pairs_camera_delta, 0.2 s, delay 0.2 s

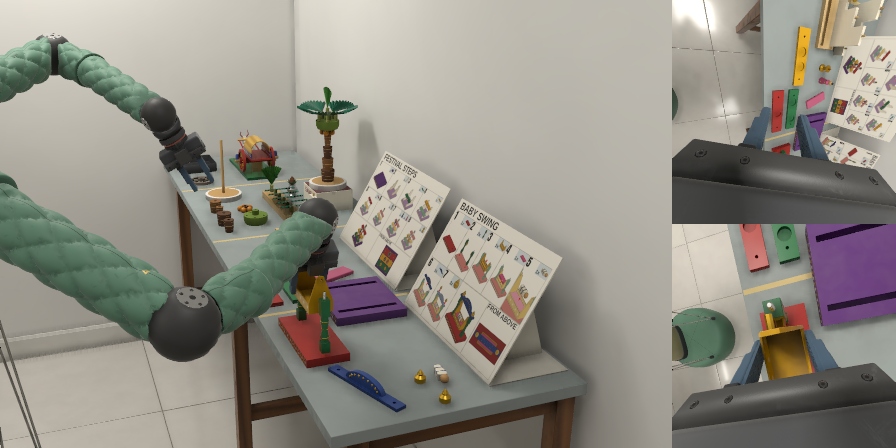R -67 141 1831, -13 74 66, 94 -12 31, 55. L -348 -109 2090, 45 78 44, 87 -49 -2, 38. Base. Camera 867, 0 -94 -33

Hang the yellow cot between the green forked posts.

R: position x=+0 y=+29 z=+10 rotation rx=+0.0 ry=+0.0 rz=-0.1 grip=-10 | L: position x=+0 y=+0 z=+0
